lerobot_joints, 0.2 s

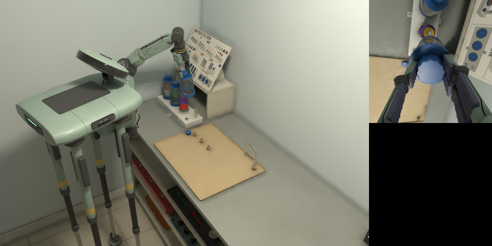R joints -55 124 55 87 -117 -113 46, 670 -6 354, 21 0 -98, 97 -8 21, 42. Torso joints 609. Base. Camera -617 -1264 1243, 59 57 -57, 70 -72 0
{"j1.pos": -54.5, "j2.pos": 123.6, "j3.pos": 55.1, "j4.pos": 86.7, "j5.pos": -116.9, "j6.pos": -112.6, "j7.pos": 45.8, "grip.pos": 35, "t1.pos": 608.5, "forward.pos": 0.0, "left.pos": 0.0, "turn_left.pos": 0.0}

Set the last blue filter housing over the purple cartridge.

{"j1.pos": -54.7, "j2.pos": 123.3, "j3.pos": 55.1, "j4.pos": 86.6, "j5.pos": -116.6, "j6.pos": -112.7, "j7.pos": 46.3, "grip.pos": 25, "t1.pos": 608.6, "forward.pos": 0.0, "left.pos": -0.2, "turn_left.pos": 0.0}
